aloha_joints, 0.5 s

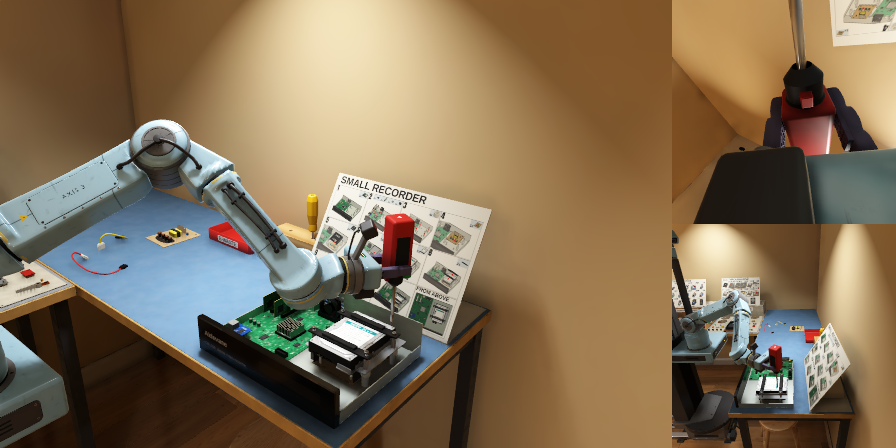R joints 14 62 -50 93 6 -70 -111, 635 -484 228, 86 -51 -6, 51 86 0, 41. Torso joints 537. Base. Camera -118 -935 656, 72 58 -37, 63 -78 2
[0.237, 1.090, -0.874, 1.616, 0.109, -1.222, -1.939, 0.57, 0.537, 0.000, 0.000, 0.000]

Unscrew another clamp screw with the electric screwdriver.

[0.236, 1.128, -0.867, 1.569, 0.133, -1.195, -1.950, 0.44, 0.537, 0.000, 0.000, 0.000]
